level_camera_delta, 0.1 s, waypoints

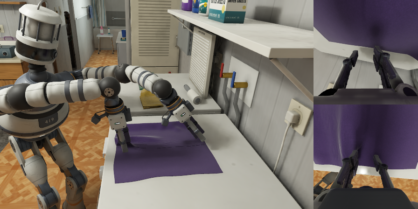R -106 489 668, 15 98 9, 17 7 -98, 42. L 178 477 718, 65 75 -12, -8 22 97, 42. Camera 1375, 1 44 90, 100 -3 0

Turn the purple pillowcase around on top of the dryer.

R502499486499500499500 L502498487496502497500
